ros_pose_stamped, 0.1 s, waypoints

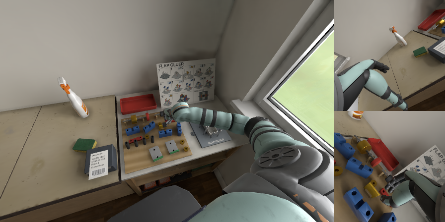R 480 -259 802, -1 0 -100, 100 -6 -1, 16, tips 13 25 104, 18 54 105, 4 55 105. L 338 395 1030, -1 0 -100, -100 0 1, 81, tips 13 10 103, 18 -89 104, 3 -90 105. Base. Head -27 44. Camera 119 -38 1385, 56 -33 -76, -46 -89 5
right_pose: {position: {x: 0.4798, y: -0.2589, z: 0.8024}, orientation: {x: -0.728, y: -0.686, z: 0.002, w: 0.003}}
right_gripper: {position: 0.0164}
right_thumb: {thumb_x: 0.0130, thumb_y: 0.0254, thumb_z: 0.1036}
right_index: {index_x: 0.0176, index_y: 0.0538, index_z: 0.1048}
right_middle: {middle_x: 0.0036, middle_y: 0.0550, middle_z: 0.1049}
left_pose: {position: {x: 0.3384, y: 0.3951, z: 1.0302}, orientation: {x: 0.709, y: -0.706, z: -0.002, w: 0.002}}
left_gripper: {position: 0.0806}
left_thumb: {thumb_x: 0.0128, thumb_y: 0.0104, thumb_z: 0.1033}
left_index: {index_x: 0.0178, index_y: -0.0891, index_z: 0.1042}
left_middle: {middle_x: 0.0035, middle_y: -0.0896, middle_z: 0.1052}
base: {forward: 0.0000, left: 0.0000, turn_left: 0.000}
head: {pan: -0.477, tilt: 0.771}

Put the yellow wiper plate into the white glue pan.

right_pose: {position: {x: 0.4890, y: -0.2366, z: 0.7824}, orientation: {x: -0.772, y: -0.635, z: 0.000, w: -0.003}}
right_gripper: {position: 0.0186}
right_thumb: {thumb_x: 0.0129, thumb_y: 0.0238, thumb_z: 0.1038}
right_index: {index_x: 0.0175, index_y: 0.0546, index_z: 0.1049}
right_middle: {middle_x: 0.0036, middle_y: 0.0558, middle_z: 0.1050}
left_pose: {position: {x: 0.3384, y: 0.3951, z: 1.0302}, orientation: {x: 0.707, y: -0.707, z: -0.001, w: 0.000}}
base: {forward: -0.0002, left: 0.0000, turn_left: 0.000}
